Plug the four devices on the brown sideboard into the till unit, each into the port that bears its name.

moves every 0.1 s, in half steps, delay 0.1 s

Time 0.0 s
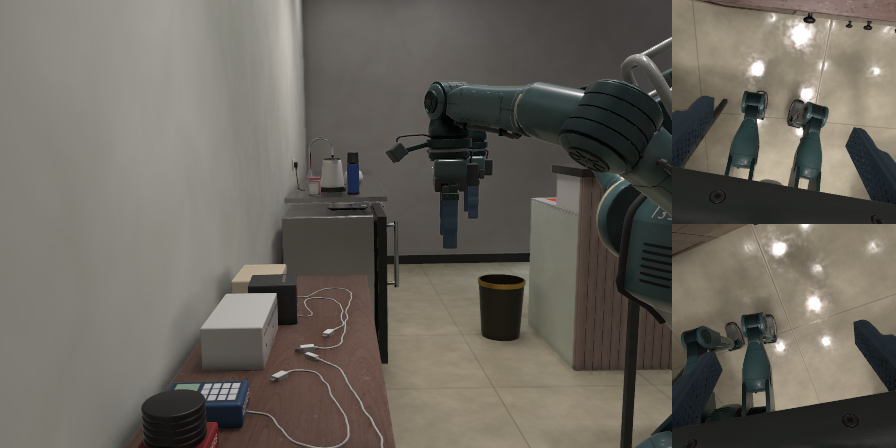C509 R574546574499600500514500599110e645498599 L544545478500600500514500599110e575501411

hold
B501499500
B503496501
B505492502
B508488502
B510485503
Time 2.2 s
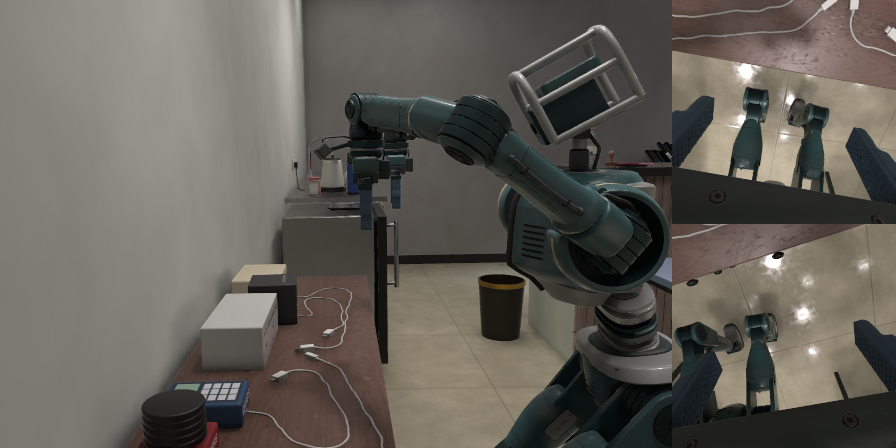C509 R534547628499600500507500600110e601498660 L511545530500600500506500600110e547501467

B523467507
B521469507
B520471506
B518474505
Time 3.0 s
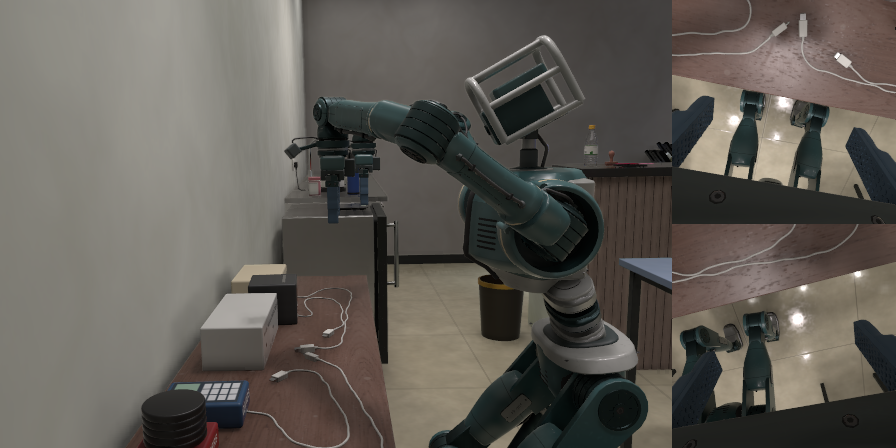C509 R517547648499600500503500600110e584498681 L497545550500600500503500600110e536501487

B506491502
hold
hold
hold
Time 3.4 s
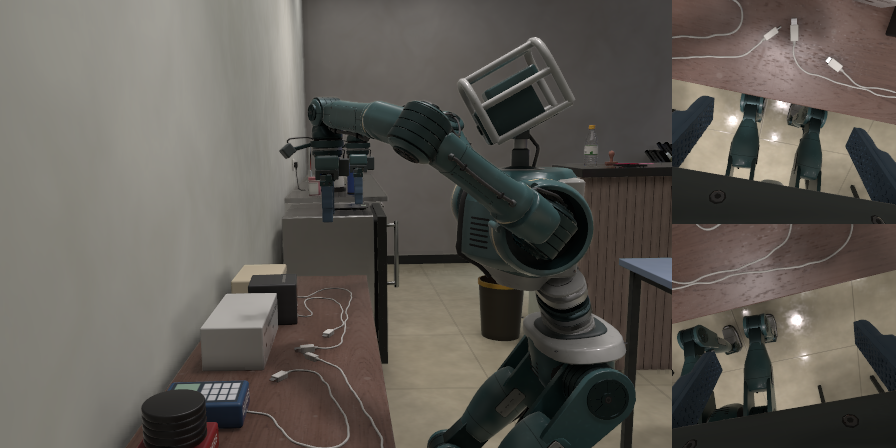C509 R514547652500600500503501600110e581498685 L495545553500600500502500600110e534501490

hold
hold
R492504494499500501460 L500510503500500500460
R481508485497498503460 L500524503500498503460
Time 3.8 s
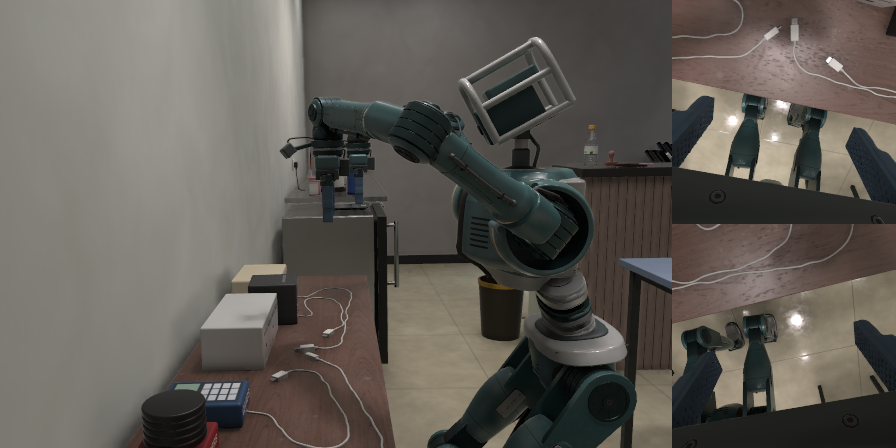C509 R514547651499600499503501600110e581498685 L495545553500600500502500600109e534501490

R463514474493496504460 L497546506500496508460
R445520463488494508460 L497566508498494513460
R429528451482492513460 L497586511499490517460
R421530442477490516460 L495596512499486523460e493512498
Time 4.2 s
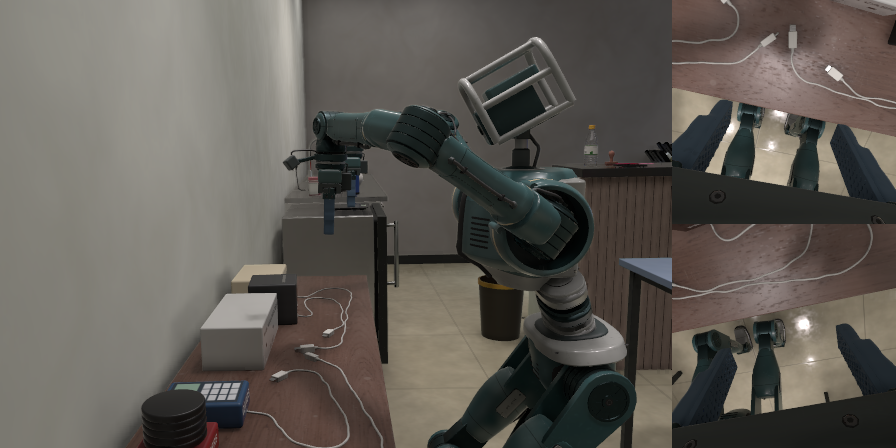C509 R505550645495600493499507600074e573497682 L495556554493600499499501600073e532504488

R418530439474488518460 L492604512499486525467e491510505
R421530442474486518460 L491600511497486524500
R421528442472486520460 L488602508499486523500
R422526444472486520460 L484600506499488523500
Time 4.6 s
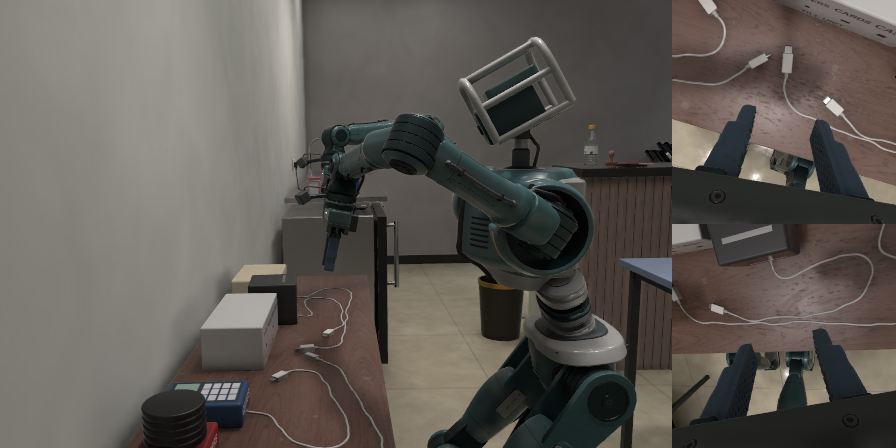C509 R488556632485595474488524596038e562502680 L493578557476597496488501599037e529507491

R424526442472488520466 L480590502499492517500
R424526442472488520500 L479572500500496508500
R420526441474488518500 L483550499
R420528441475488517500 L489530499e492510510
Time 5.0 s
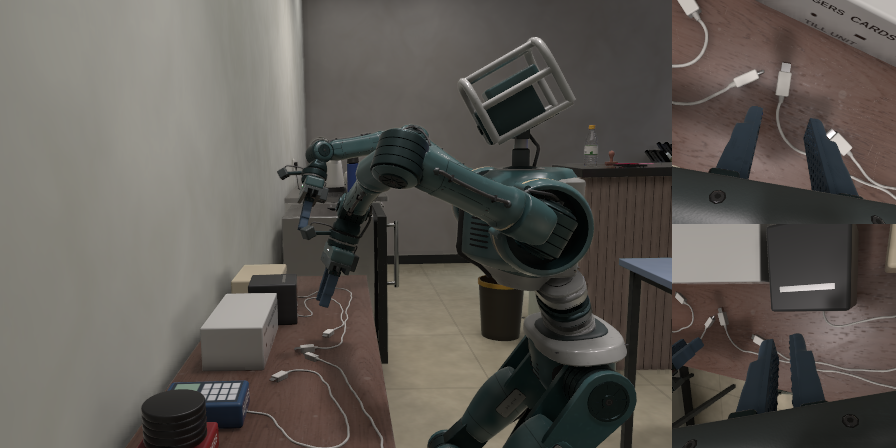C509 R471562620476585454475541588002e550510677 L489596557467594494483500598036e525514495

R428526447479490516500 L496514498
R439522456484492512500 L499504499
R455514468490496509500
R473508479494498505500
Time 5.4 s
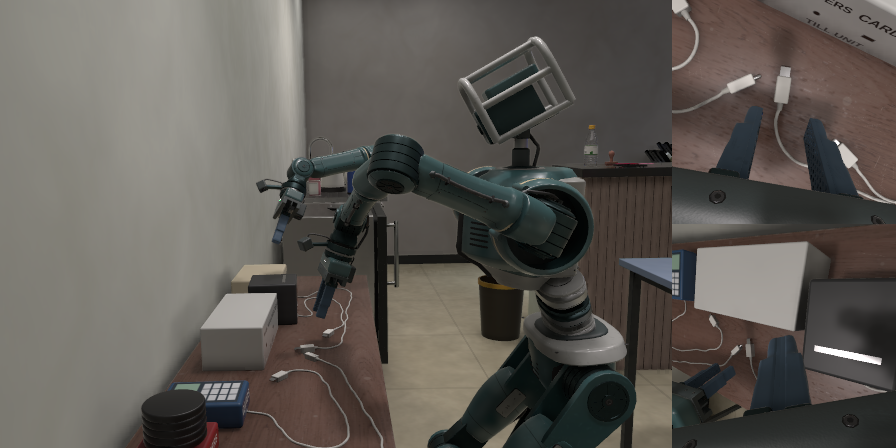C509 R458567610472576442465549580000e541517673 L488599557467594494483500599036e524514496

R489502491
hold
hold
hold
L497512500499496501493
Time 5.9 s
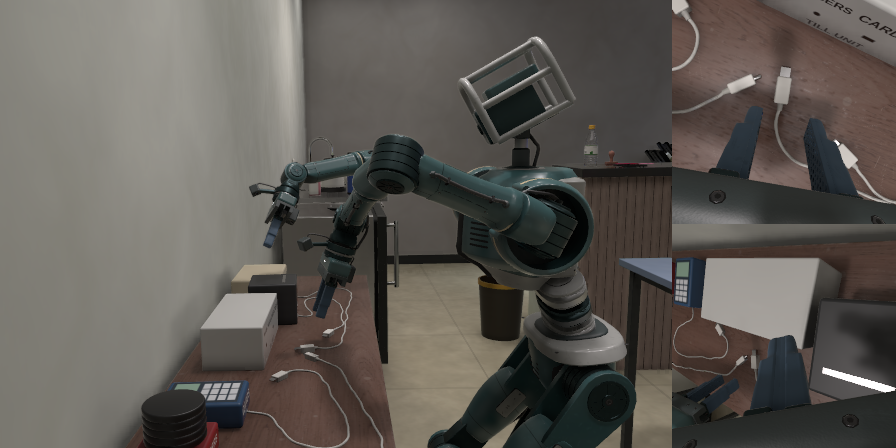C509 R454568608471574440464550579000e539519670 L488599557467594494483500599036e524514496

L494528500500494503500
L489550497501492501500
L482562495501490501500
L483556496
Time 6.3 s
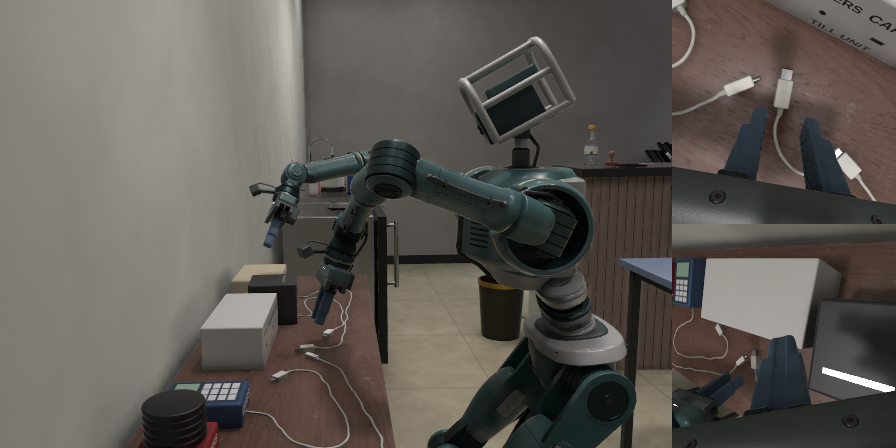C509 R455568608471574440464550579000e539519671 L486606557466594493478500598029e522520498

L489536499500498500500
R500500500 L494518497
hold
hold
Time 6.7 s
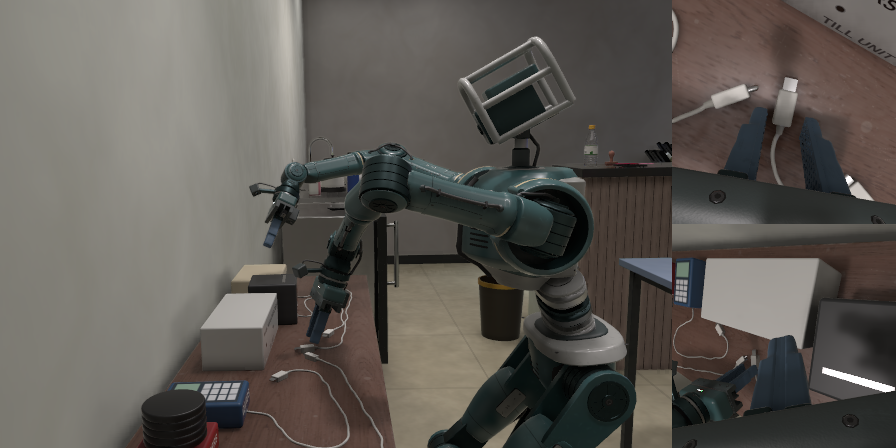C509 R454568608471574440464550579000e539519670 L484613556466594492476500597029e521523499

hold
L497506500
L494516500
L494520500
L494518500
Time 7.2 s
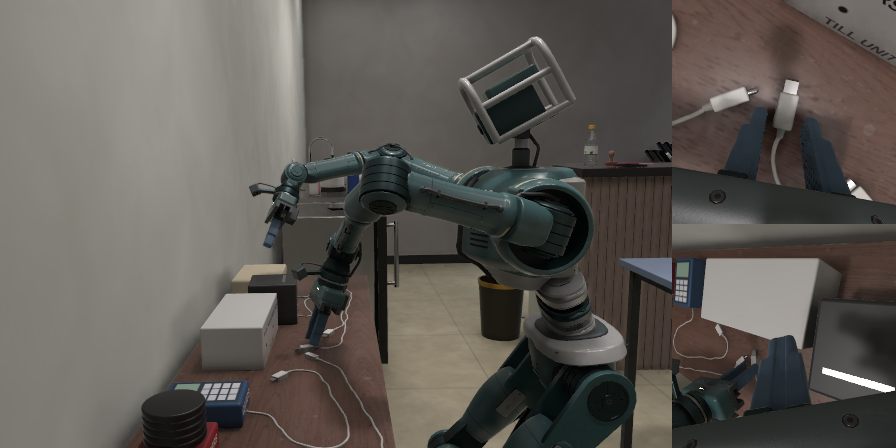C509 R454568608471574440464550579000e539519670 L484615556466594492476500597029e520524499

L494514500
L496510498
L499506499
L500502500
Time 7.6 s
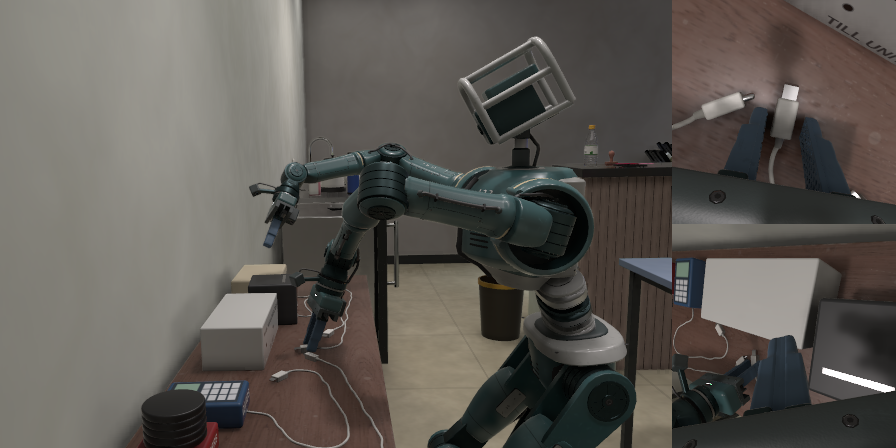C509 R454568608471574440464550579000e539519670 L482618556466594492476500597029e520526500

hold
L500500500500500500471
hold
hold
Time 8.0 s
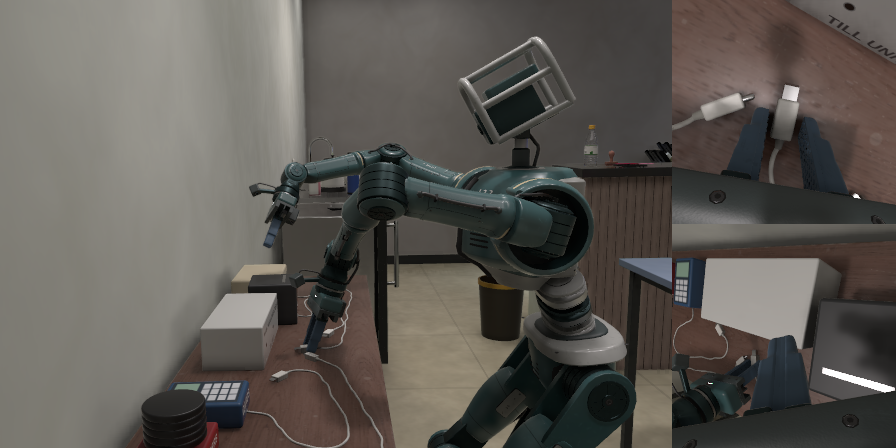C509 R454568608471574440464550579000e539519670 L482618556466594492476500597017e519526500

hold
hold
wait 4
R503494503
R508486506501502501500
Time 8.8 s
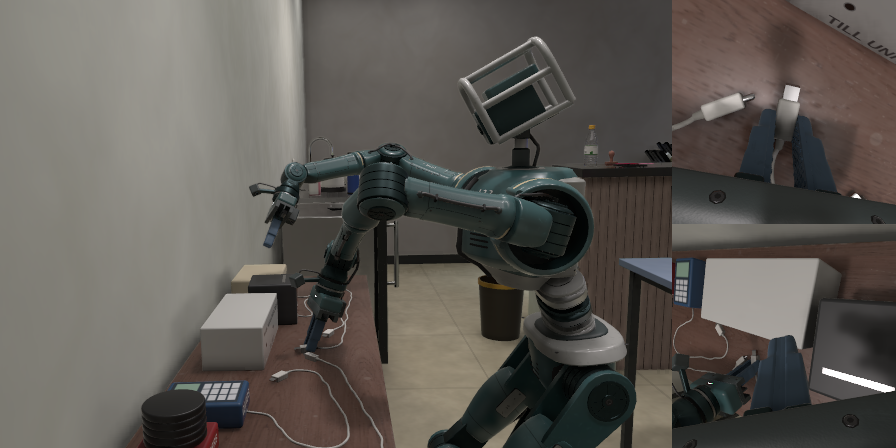C509 R455567608471574440464550579000e539519671 L482618556466594492476500597015e520526500

R514476509
R519468512504502502500
R525460515504502502500
R532452520504502502500e537464515
